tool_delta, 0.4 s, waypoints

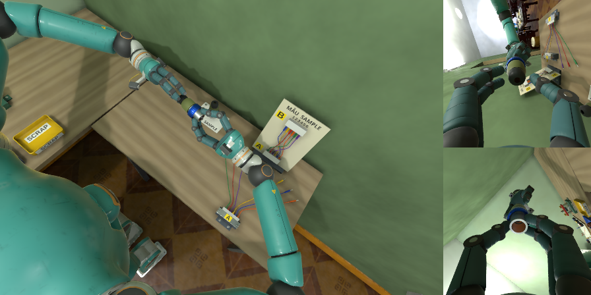R 10 545 335, -73 -12 67, -49 78 -40, 19, tips 0 -18 146, 12 19 146, -12 18 146. L -55 541 395, 74 12 -67, 7 97 24, 42, tips 0 30 146, 12 -29 146, -12 -29 147. Camera 794, 11 91 40, 99 -12 0

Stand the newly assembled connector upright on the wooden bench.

R499499501500500501485t500528487i500476490m500479492 L499501499503501500492t500494500i500504501m500504500
